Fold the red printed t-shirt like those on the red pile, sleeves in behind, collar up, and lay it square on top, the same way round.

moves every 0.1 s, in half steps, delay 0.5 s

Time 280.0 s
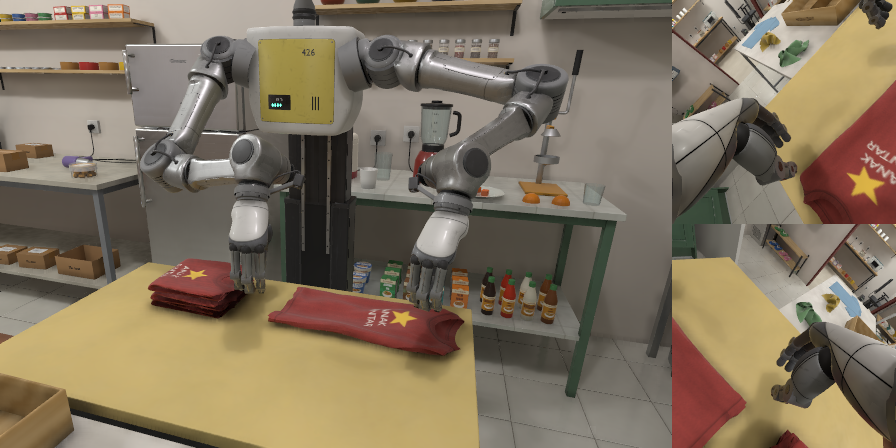C518 R468585427500599514498514401030t515528634i525574636m506574636r489574631e401545503 L544583412507599512551486585032t515474634i524425635m506426636r489425632e613498487

R525498503497484499500t499491500i500509500m500509500r500510500 L492498529498518501500t498510500i500490500m500490500r500490500
R527498502497482499500t498489500i500510500m500511500r500511500 L492498531498520501500t498510500i500490500m500490500r500490500
R529500500497480499500i500508500 L491500534499522503500
R532500501496478498500 L488500536499524503500
R534500502496476498500 L486500537499524503500t500501500
R534500502496476498500 L487502539499526503500
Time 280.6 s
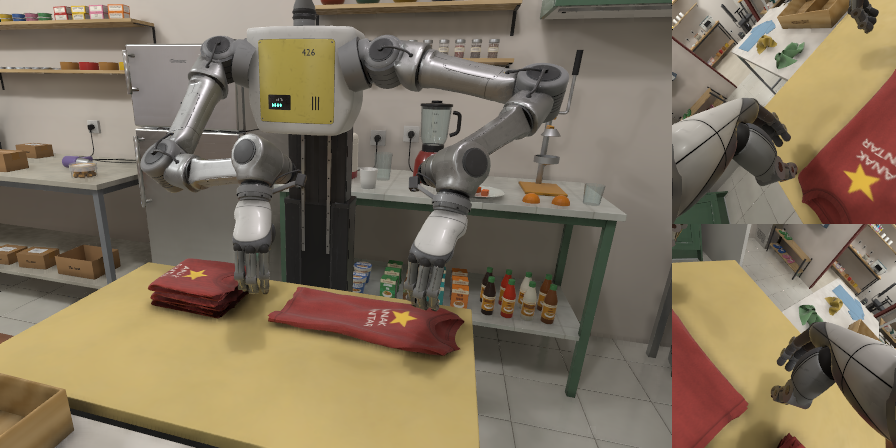C518 R470585427500599514502514401035t514525634i525577636m506576636r489577632e402545503 L543583414507599511555486582038t514476634i524422636m507422636r489421632e613498487

R534502502496474498500 L487504539499528503500
R535504503498474497500 L487504539498530504500
R537502502498472497500 L485504540498530504500
R537504502496472498500 L485504540498530501500
R537504502496472498500 L483504540498532501500
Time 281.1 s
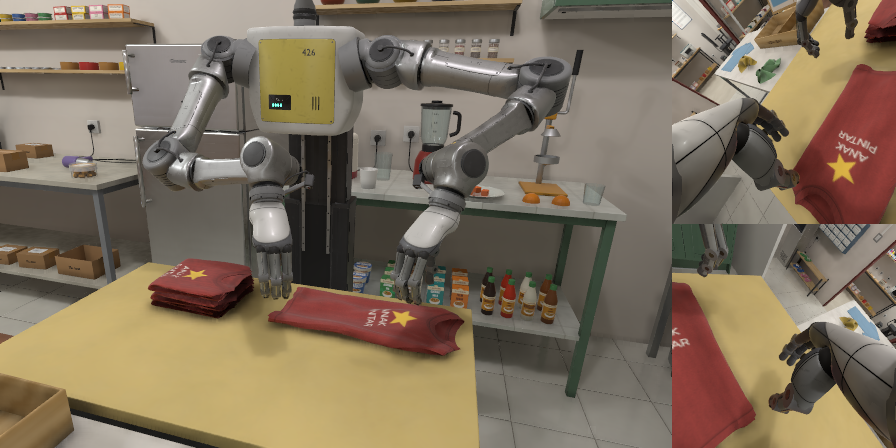C518 R478585427498599511522511403057t513514634i525587636m506587636r489588632e404543501 L541584423508599508571489569058t513486634i524412636m507412636r489412632e615494490

R537504505496470498500 L484506539499532503500
R535506506496470498500 L484508539499532503500
R535506506496472498500e514482484 L484506539498532504500
R533508507498472497500 L485508536499530503500
R533510507498474497500 L486512533501528502500
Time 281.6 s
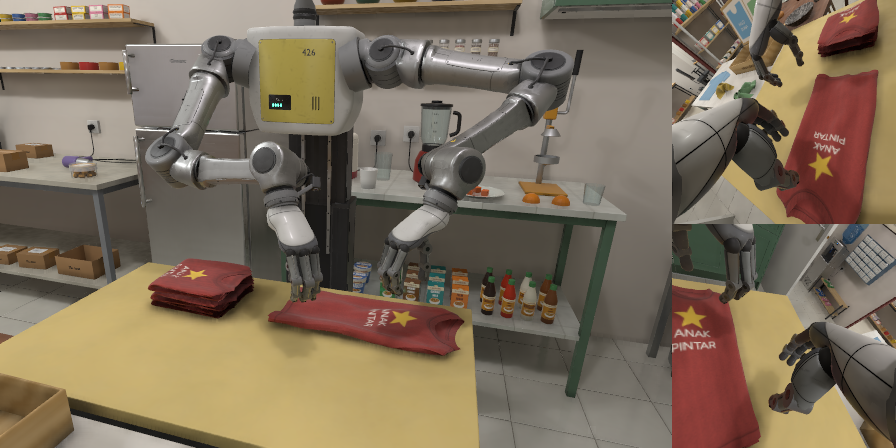C518 R489587427497600508546508411057t513514634i525588636m506587636r489588632e407541498 L538585433507600504588492547058t513486634i524412636m507412636r489412632e617491490

R530514507498476497500 L484516534501526502500
R530516507498476497500 L486518533502526503500
R528518506499478498500 L485520531502524503500
R526520507499478498500 L485522529501524502500
R523522506498478497500 L486524526500522500500
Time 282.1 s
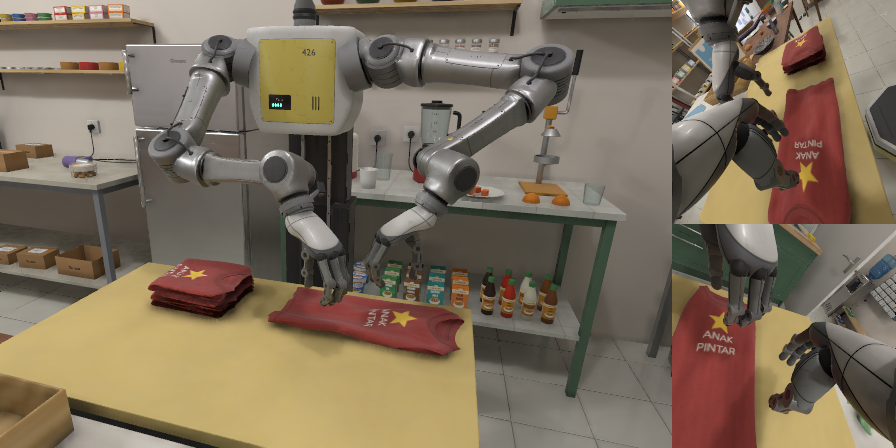C518 R499589427496600504568505427057t513514634i525588636m506587636r489588632e410537494 L534588442505600500598495519058t513486634i524412636m507412636r489412632e616489489

R523522506498480497500 L485524524499522503500
R522520505498482497500 L486524523499520503500
R520520506499482498500 L488524522501520502500
R519522507499482498500e527486490 L489522519501518502500e482518483
R515520505499484498500e526482488 L489520516501516502500
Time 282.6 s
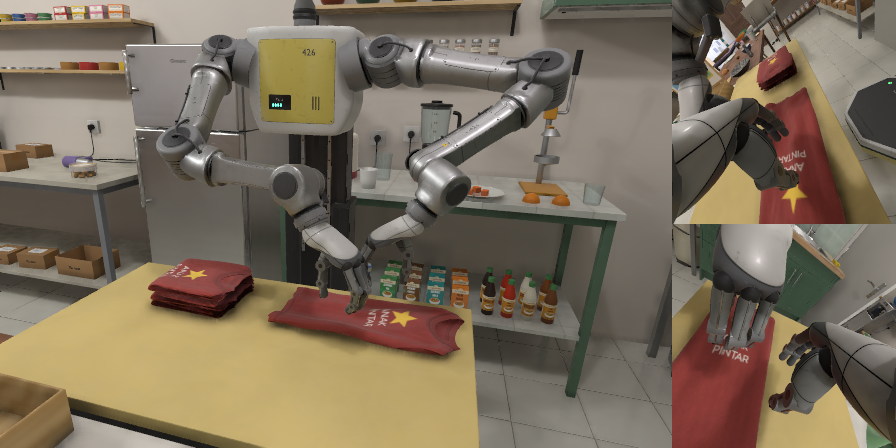C518 R507594428497600502583503444057t513514634i525588636m506587636r489588632e416535492 L530594450503600500600497495058t513486634i524412636m507412636r489412632e613492485

R511516502499488498500e524482489 L491518515500514500500
R510512505499490498500e522484490 L491516513500512500500
R506506506499494498500e516490495 L494508509
L499500506500502500500
L499498503
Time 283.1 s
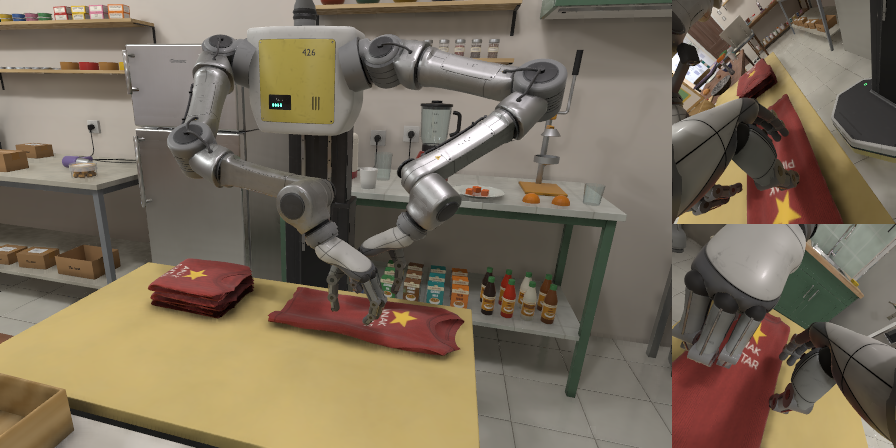C518 R514601429499600500592501460057t513514634i525588636m506587636r489588632e422533491 L527601455500600500597500476058t513486634i524412636m507412636r489412632e610497482

hold
hold
hold
R496498505 L498498504
R494498506 L495498503
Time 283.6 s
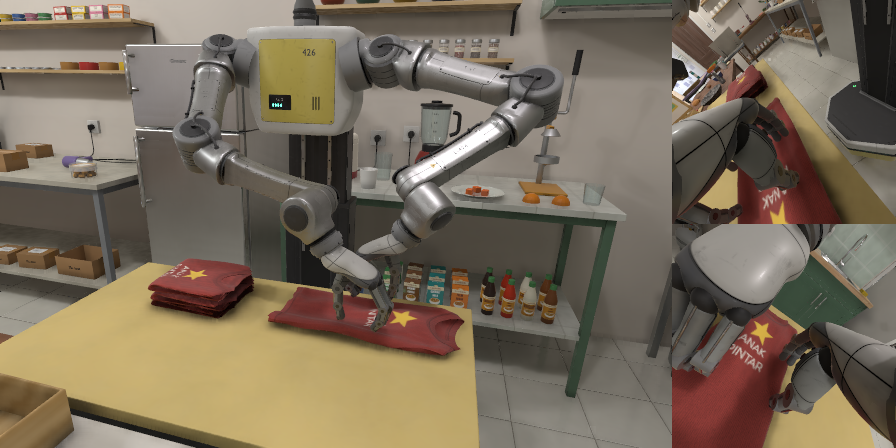C518 R516604429500600500595500467057t513514634i525588636m506587636r489588632e426530489 L526604457500600500595500468058t513486634i524412636m507412636r489412632e608500481

hold
hold
hold
R499502503 L499502503
R499506503e512490492 L499508503
R499510503e513486491 L499512503
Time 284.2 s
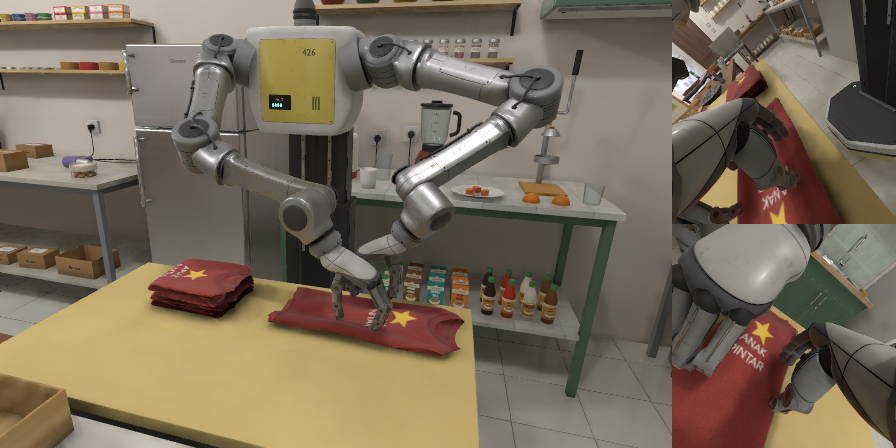C518 R516604430500600500594500467057t513514634i525588636m506587636r489588632e425530489 L525604457500600500595500468058t513486634i524412636m507412636r489412632e608500481

R498512501e516490495 L499514503
R500514500e518494498 L499514503
R499514503e518496495 L499514503
R499514503e518494495 L499516503
R499514503e519494497 L499514503
R501510502500500500500 L498512501
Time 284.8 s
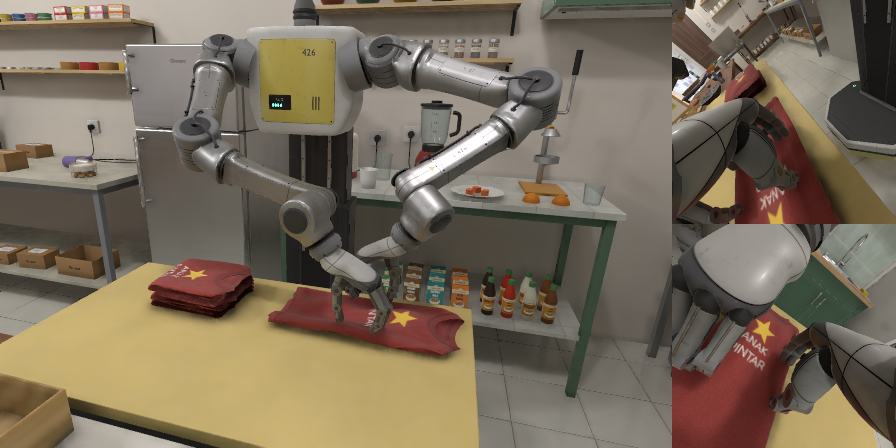C518 R516606430500600500594500467057t513514634i525588636m506587636r489588632e426529488 L525606457500600500595500468058t513486634i524412636m507412636r489412632e607501480

R499508503 L498510501
Li501500500
Rm500501500
hold
Lt500499500
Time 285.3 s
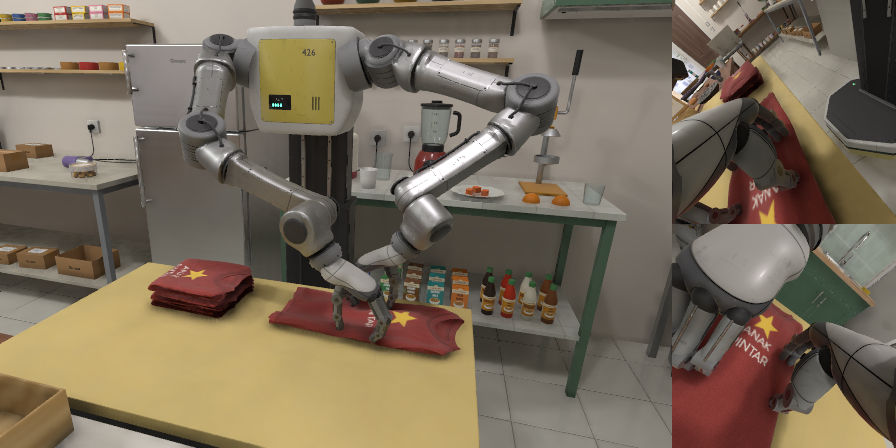C518 R516611429500600500594500467057t513514634i525588636m506587636r489588632e429527488 L526611457500600500595500468058t513486634i524412636m507412636r489412632e606504480

Rt500502500i500498500m500499500r500498500 Lt500498500i500502500m500502500r500502500
Rt501505500i500495500m500495500r500495500 Lt501495500i500505500m500505500r500505500
hold
Ri500495500m500495500r500495500 Lt501495500i500505500m500505500r500505500
Rt501505500i500494500m500495500r500495500 Lt501495500i500506500m500505500r500506500
Ri500494500m500495500r500495500 Li500506500m500505500r500506500
Rt501505500i500494500m500495500r500495500 Lt501496500i500506500m500505500r500506499
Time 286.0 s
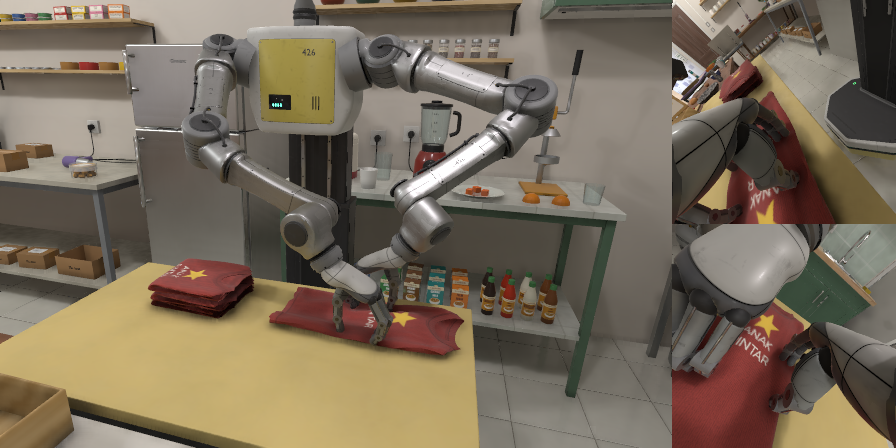C518 R516612429500600500594500467056t513514634i525587636m506587635r489587632e430527488 L525612457499600500595501468057t513486634i525413636m507413635r489412632e606505480

Rt501505500i500494500m500495500r500494500 Lt501495500i500506500m500505500r500506499
Rt501505500i500494500m500495500r500495500 Li500506500m500505500r500506500
Rt501506500i500493500m500495500r500494500 Lt501495500i500506500m500505500
Rt501506500i500493500m500495500r500494500 Lt501495500i500506500m500505500r500504500
Rt501506500i500493500m500495500r500494500 Lt501494500i500507500m500505501r500505500
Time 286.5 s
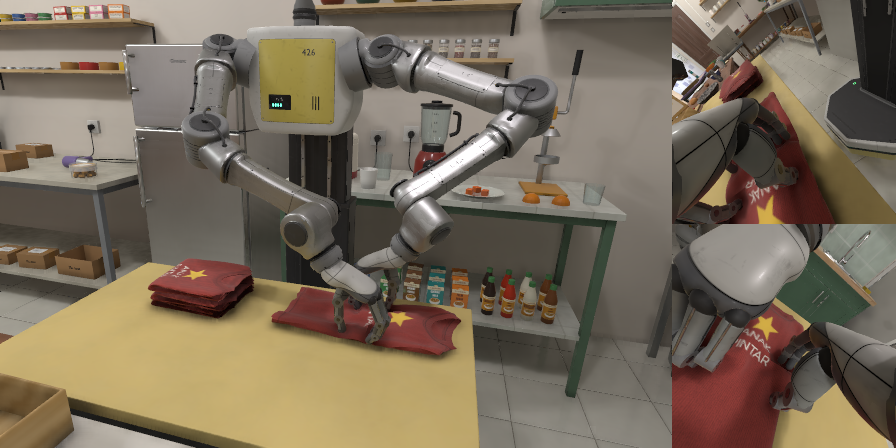C518 R516612429500600500594500467045t513518634i525579636m506579635r489579632e430527488 L525612457499600500595501468045t513481634i525421636m507420635r489422632e606505480

Rt501506500i500493499m500495500r500494500 Lt501494500i500507500m500505501r500505500
Rt501507500i500492499m500495500r500494500 Lt501494500i500507500m500505500r500505500
Rt501507499i500493499m500495500r500494500 Lt501494500i500507500m500506500r500505500
Rt501508500m500495500r500494500 Lt501493500i500508500m500506500r500505500
Rt501507500i500495500m500495500r500494500 Lt501493500i500508499m500506500r500505500
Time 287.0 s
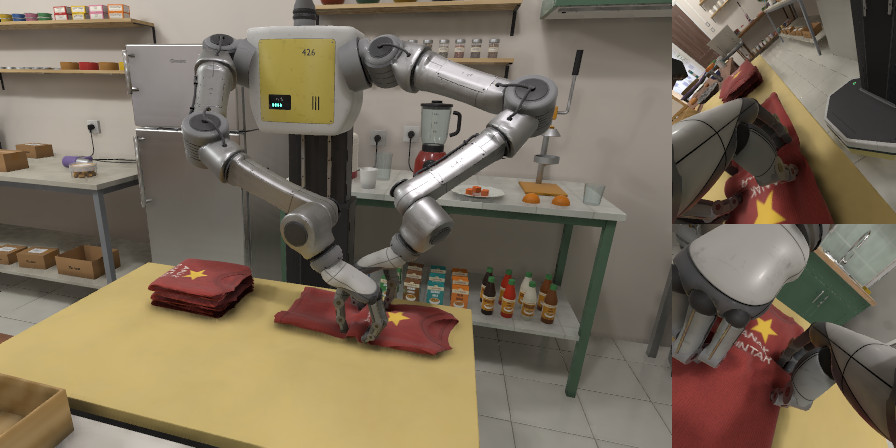C518 R516612429500600500594500467032t514523635i525571636m506571635r489570632e430527488 L525612457500600500595500468033t514477634i525429636m507427635r489429631e606505480

Rt501506500i500495500m500495500r500494500 L502504503t501493500i500508499m500506500r500506500
Rt501508499i500495500m500495500r500494500 Lt501492500i500508499m499506500r500506500
Rt501509499i499494500m500495500r500494500 Lt502491499i500507499m499506500r500506500
Ri499494500m500495500 Lt501495499m500506500r500506500
Rt500503499i499493498m500494499 Lm500506500r500506499
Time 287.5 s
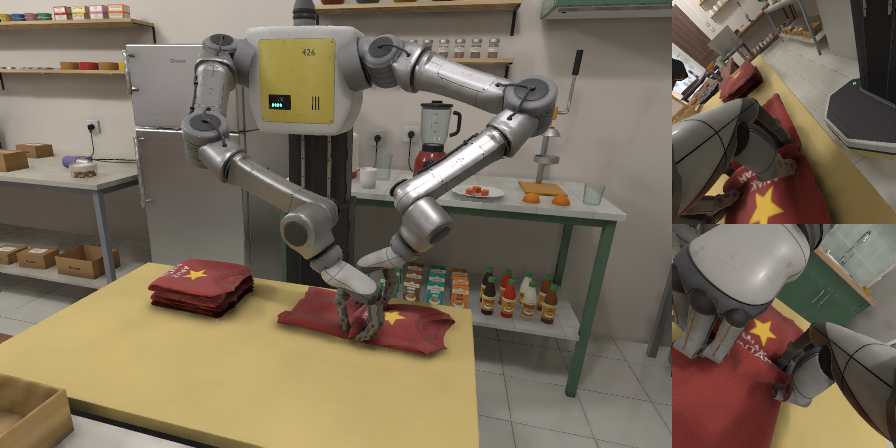C518 R516612429500600500594500467017t515529635i525562635m506563635r489560632e430527488 L525612457500600500595500468017t515470635i525439637m507436636r489437632e606505480

Ri500494498m500493499 Lm500507499
Rt501510498i499495499m500497499 Lt502482495i497508497m500504497
Rt503523494i497490496m499495497 Lt504469490i495514494m499506496
Rt504534488i495484493m499492495 Lt505460483i494518491m499509494r500501500
Rt505538484i495481491m499490494 Lt505461484i496519491m499509495
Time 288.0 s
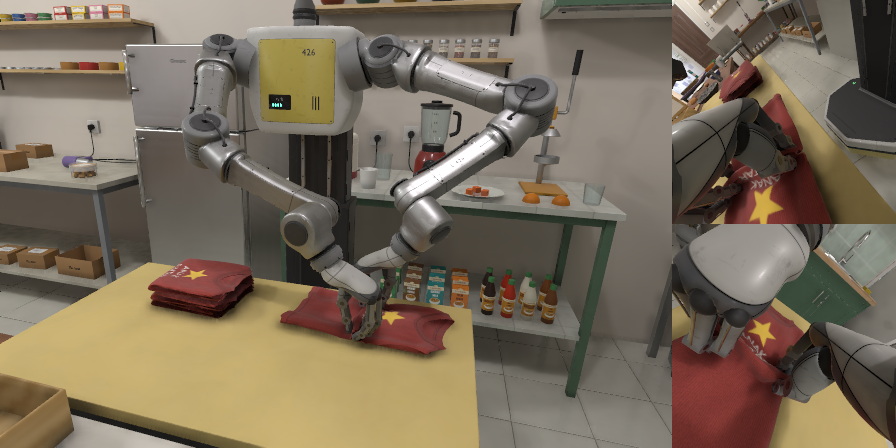C518 R516611429500600500594500467007t516533635i525556636m507558636r489552632e430527488 L526611457500600500595500468007t515468636i526447635m507443636r489445632e606505480

Rt505538484 Lt505462484i497520490
Rt505538484 Lt505463484
Rt505537484m500489495 Lt505462484i495519491
Rt505537484 Lt505462484
Rt505537484 Lt505463484
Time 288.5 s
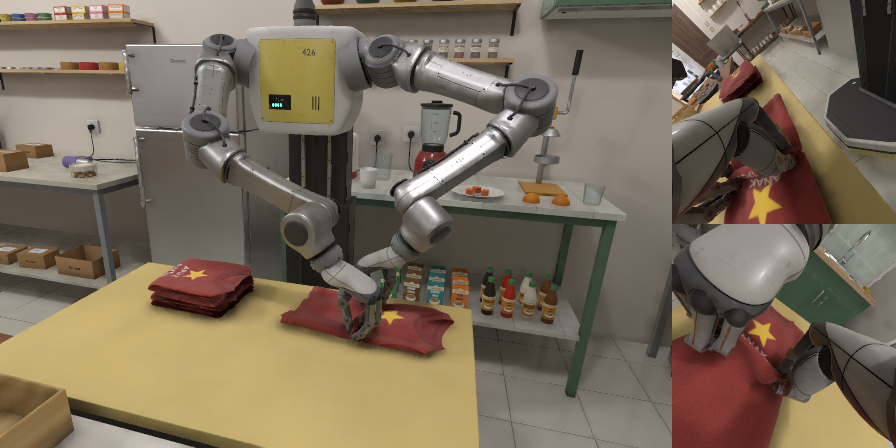C518 R516612429500600500594500467003t516534635i524553635m506555636r489552632e430527488 L526612457500600500595500467003t516465635i523447635m506445635r489448632e606505480

Rt505537484i494480490m498488494 Lt505462484
Rt505537484 Lt505462484
Rt505537484 Lt505462484
Rt505537484 Lt505462484
Rt505537484 Lt505462484
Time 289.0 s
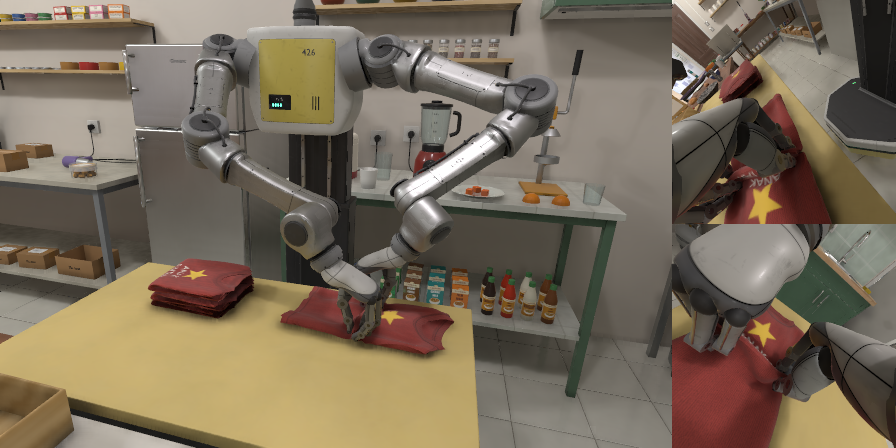C518 R516612429500600500594500467003t516536635i525554636m508556636r489552632e430527488 L526612457500600500595500468003t516465635i525447635m506445635r489448632e606505480

Rt505537484 Lt505463484
R498498504t505537484 L498500504t505463484
R498494504499498498500t505537484 L496494505499500498500t505462484
R498490504t505537484 L494490506t505462484
R496486505501500497500t505537484 L492486505499498498500t505463484
R496482505500500496500t505537484 L492482505t505463484m499510495
R495480503t505537484e490486492 L492482505500500496500t505463484
R496480505498498497500t505537484e491482489 L490482506t505463484
R495480503t505537484 L489480505499498498500t505463484
R493480504501498497500t505537484 L489480505499498498500t505463484
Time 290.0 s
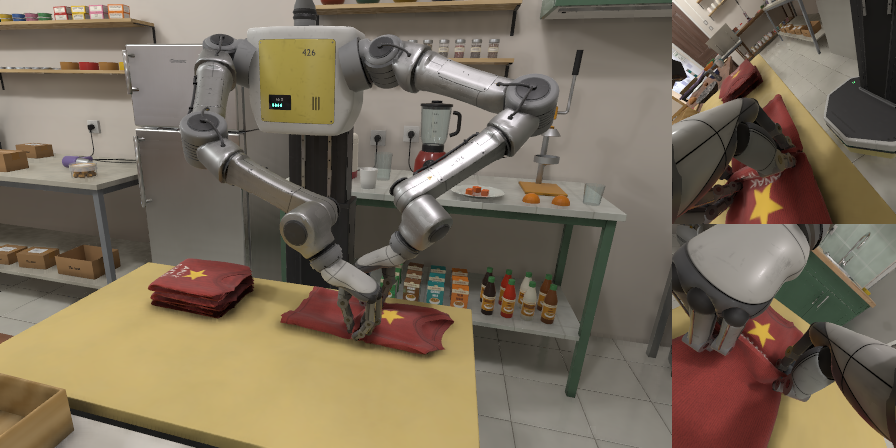C518 R516611429500600499595500468003t516536635i526554636m508556636r489552632e429527487 L525611457501600500595499468003t516465635i525447635m506445635r489448632e606504480

R493478504500498496500t505537484 L487480506498498497500t505463484
R493478504498498494500t505537484 L485478507498498494500t505463484
R492476505498500494500t505537484 L485478507498500494500t505463484
R487476506497500492500t505537484 L484478508497500492500t505463484
R483476506497498492500t505537484 L481476507496500491500t505463484
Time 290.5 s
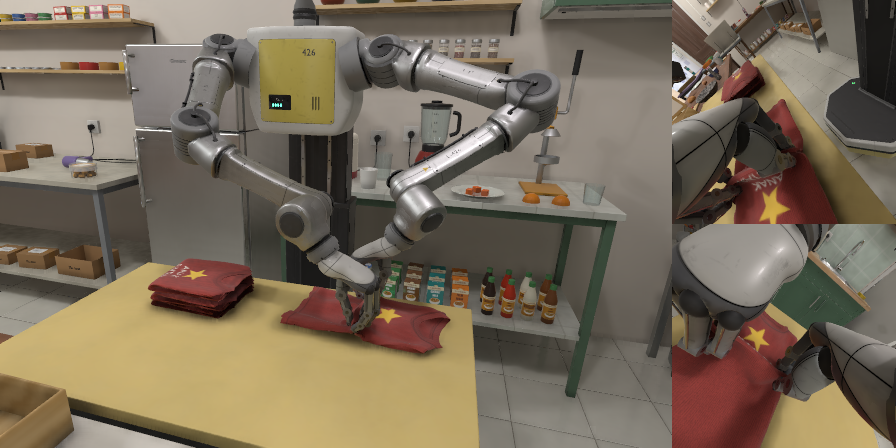C518 R515606429503600499595497468002t516536635i526554636m509556637r489552632e424524486 L523606458503600499595497469003t516465635i525447635m505445636r489448632e607502480

R480476510497498492500t505537484 L479476509496498491500t505463484
R478476510498498489500t505537484 L479478509497498492500t505463484
R476478511498498489500t505537484 L477480508497500492500t505463484
R474480512496498491500t505537484 L475480509496500491500t505463484
R474482512497498492500t505536484 L473482510496498491500t505463484
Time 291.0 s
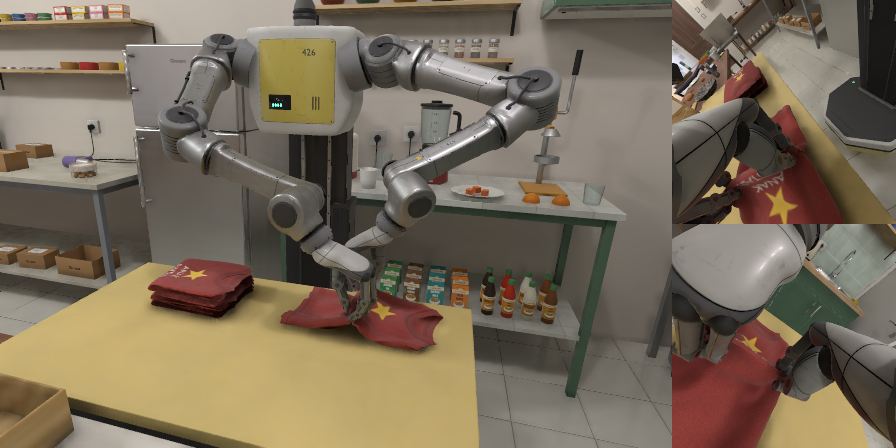C518 R514601429508600497595491469002t516537635i526554636m509557637r489552632e418523485 L520601459508600498595491470003t516465635i525447635m505445635r489448632e606501479

R473484510499500491500t505536484 L472486508497498492500t505463484
R472486508499500491500t505536484 L470486509497500492500t505462484
R469488511498498489500t505536484 L469486511496500491500t505462484
R468488513496498491500t505536484 L469488511496500491500t505462484
R467490512497500492500t505536484 L467492512497500492500t505462484
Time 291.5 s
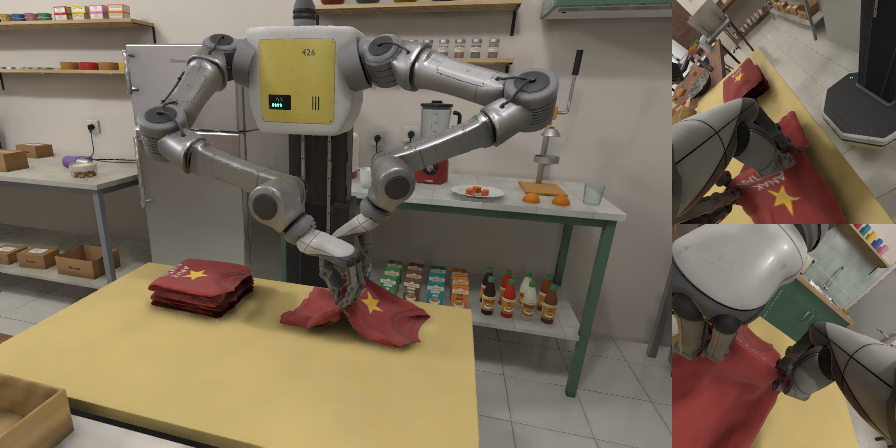C518 R508595431517598494594482471002t516537635i526554636m509557637r489552632e406524487 L515595461517598495594483471003t516465635i525447635m505445635r489448632e604502476

R469492511499500491500t505536484 L467492512497500492500t505462484
R470494512499498491500t505536484 L469494511497498492500t505462484
R470494512498498494500t505536484 L469496511497498492500t505462484e465510475
R472496511498500494500t505536484 L470496509497500492500t505462484e463512476
R473496510497500492500t505536484 L470496509497500492500t505462484e465514479
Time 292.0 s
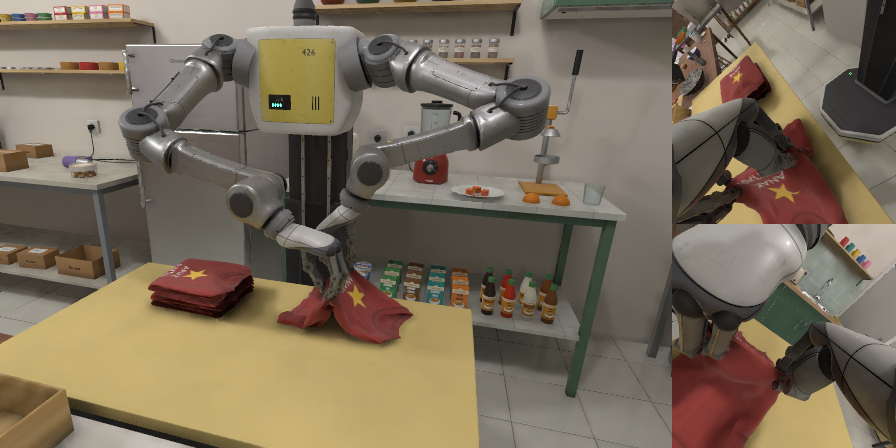C518 R501591433525597492593474472002t516537635i526554636m509557637r489552632e395525490 L507592462525597492593474472003t516465635i525447635m505445635r489448632e598506472

R472496511498498494500t505536484m497486493 L472498511498500494500t505462484
R474496512498498494500t505536484 L473498510498500494500t505462483
R476498511498500494500t505536484e478484502 L475498509498498494500t505462483
R478498510500500496500t505536484 L477498508497500495500t505462483
R479496509500500496500t505536484 L477498508498500497500t505462484
